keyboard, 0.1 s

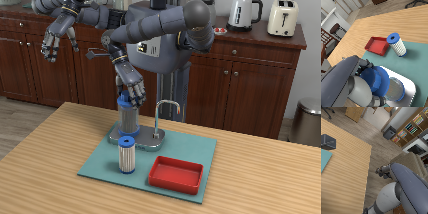R -335 449 1114, 0 100 0, -54 0 -84, 96, tips 15 -12 123, 21 106 124, 4 106 125, -13 107 122, -28 104 102. L -102 586 1021, 0 100 0, -67 0 74, 71, tips 15 -8 125, 20 -95 127, 3 -93 125, -13 -90 122, -28 -92 108. Camera 760, 1 51 86, 100 -3 0

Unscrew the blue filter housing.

L> x13 thumb -1 17 3 index 0 -7 0 middle -1 -9 1
